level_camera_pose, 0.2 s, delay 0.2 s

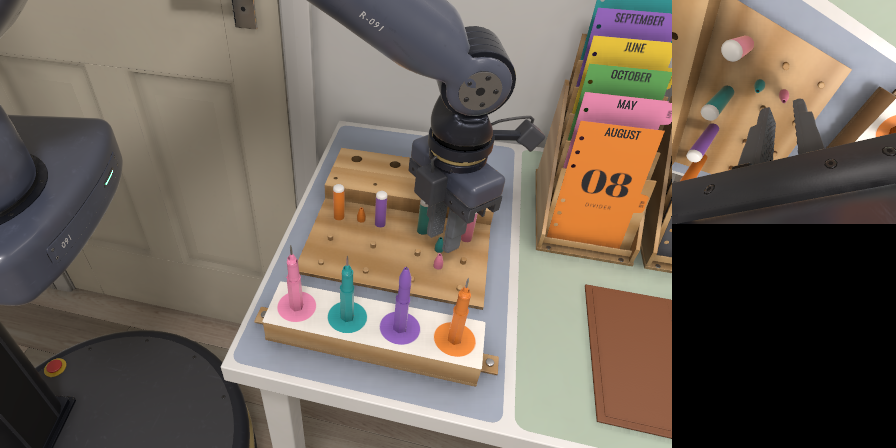R 130 477 486, 0 100 0, 50 0 -87, 21. Base. Camera 537, -1 69 73, 100 2 0
R532619371500600500550500413021 B500500500

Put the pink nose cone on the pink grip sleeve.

R532623371500600500563500423021
